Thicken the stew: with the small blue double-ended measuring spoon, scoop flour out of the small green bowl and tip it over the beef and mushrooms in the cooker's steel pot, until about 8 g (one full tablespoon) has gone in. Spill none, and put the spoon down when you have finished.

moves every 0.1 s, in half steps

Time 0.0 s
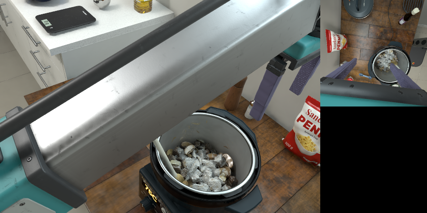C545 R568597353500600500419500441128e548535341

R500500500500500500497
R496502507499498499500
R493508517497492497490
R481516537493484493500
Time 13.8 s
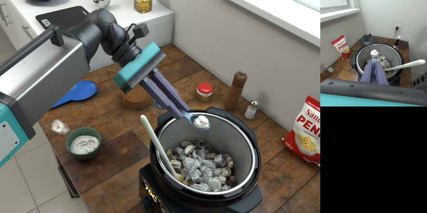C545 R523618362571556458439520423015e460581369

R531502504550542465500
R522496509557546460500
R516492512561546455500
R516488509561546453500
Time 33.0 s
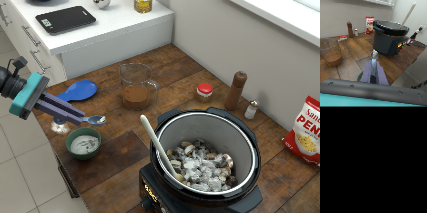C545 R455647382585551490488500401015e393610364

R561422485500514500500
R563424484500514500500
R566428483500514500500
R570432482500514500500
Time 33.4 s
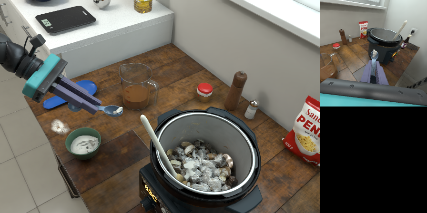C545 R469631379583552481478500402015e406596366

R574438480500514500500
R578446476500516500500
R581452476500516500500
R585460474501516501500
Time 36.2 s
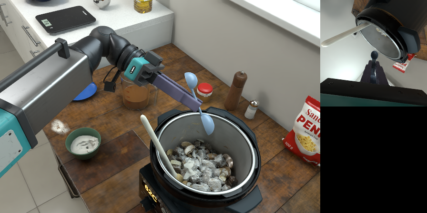C545 R530609360583526451534547582015e460591373

R490498491546516458500
R493498493534512468500
R497498495521508479500
R498498496513504488500
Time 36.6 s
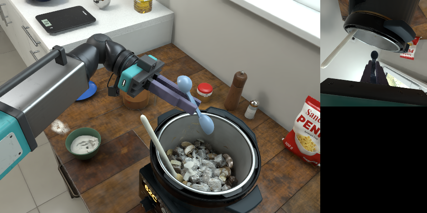C545 R528609359584519450547519586015e458595372

R499500499
hold
hold
hold
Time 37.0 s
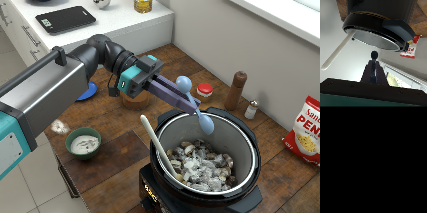C545 R528609359584519450547517586015e458595371

hold
hold
hold
hold
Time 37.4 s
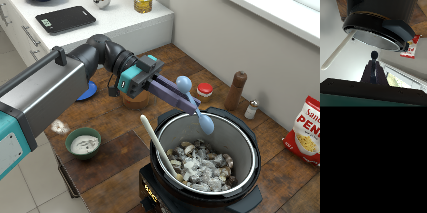C545 R528609359584519450547517586015e458595372

hold
hold
hold
R501500501493498505500
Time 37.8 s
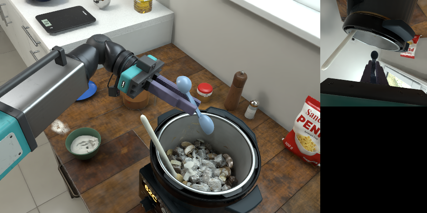C545 R528609359584519450547518586015e458595372

R503500503485496514500
R506500508472492526500
R508500515460486536500
R510500528445478537500
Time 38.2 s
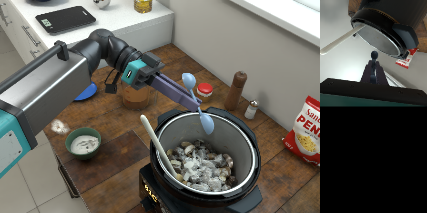C545 R530609361584525451534547582015e459593373

R511498539435472533500
R508498558429464522500
R507500573427458513500
R503506583425454506500
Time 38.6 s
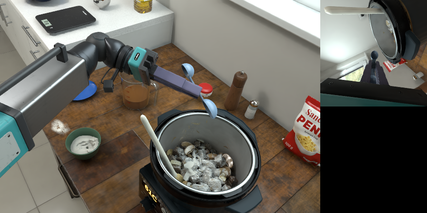C545 R531609374592515464506586551015e457597376

R501512589424452502500
R497524588424452502500
R494534585422454503500
R491546583422454503500
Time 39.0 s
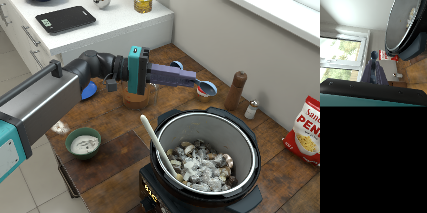C545 R531615393600504492496600496015e451608376

R489558579422456503500
R487570572421456505500
R487580566421456505500
R489588554424458507500
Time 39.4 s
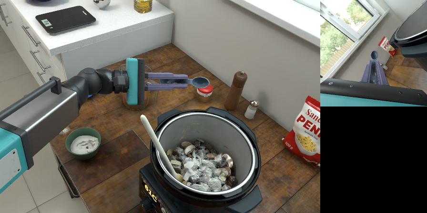C545 R528630408597510520504581441015e450618371

R490592547427460507500
R491592537432462507500
R496590529438464506500
R498586523444466506500
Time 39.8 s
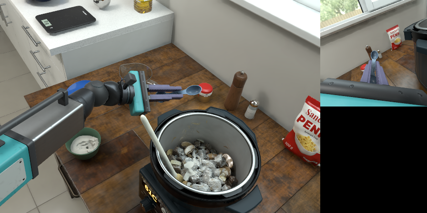C545 R527650415589528536521545413015e453624368

R500586518448468507500
R501586514451470507500
R506586514452470508500
R514590515455472508500
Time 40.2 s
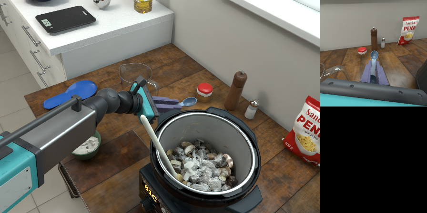C545 R528668418578546541539514409015e460629368

R521590516459476507500
R526578515472482504500
R529560515486490504500
R525540511495496503500
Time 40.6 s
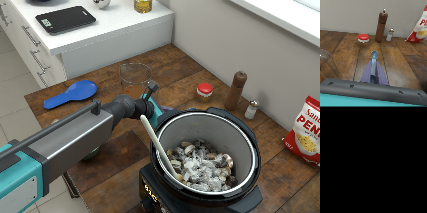C545 R533683422572556541549501413015e469637372

R516526509
R509514505
R503508503
hold
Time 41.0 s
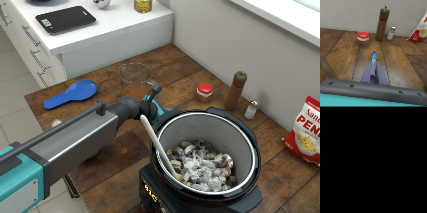C545 R535686423572557541549500413015e472639374

hold
R500504500500500497521
hold
hold
